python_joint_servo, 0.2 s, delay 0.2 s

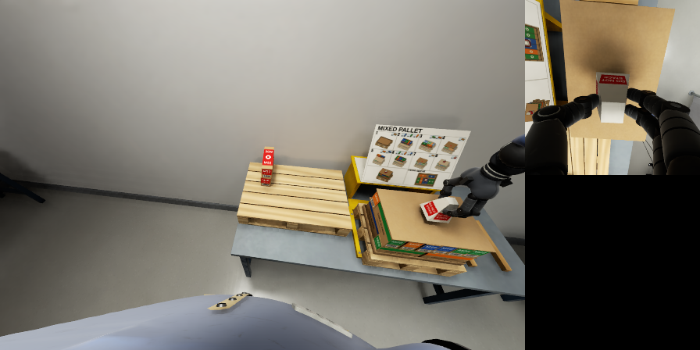R joints 117 73 -130 104 -74 3 -65, 639 -617 374, 0 0 -100, -100 -7 0, 41, tips 0 -32 176, 15 31 178, -15 31 178. Torso joints 903. Base. Camera 131 5 994, 63 13 -76, 20 -98 -1
arm.servo_j([2.034, 1.274, -2.271, 1.819, -1.289, 0.058, -1.137])
arm.gripper.move(0.041)
arm.move_thumb(0.000, -0.032, 0.176)
arm.move_index(0.015, 0.031, 0.178)
arm.move_middle(-0.015, 0.031, 0.178)
torso.move(0.903)
base.move(0.000, 0.000, 0.000)

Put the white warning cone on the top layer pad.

arm.servo_j([2.003, 1.270, -2.272, 1.809, -1.261, 0.048, -1.132])
arm.gripper.move(0.027)
arm.move_thumb(0.000, -0.016, 0.171)
arm.move_index(0.015, 0.018, 0.174)
arm.move_middle(-0.015, 0.018, 0.174)
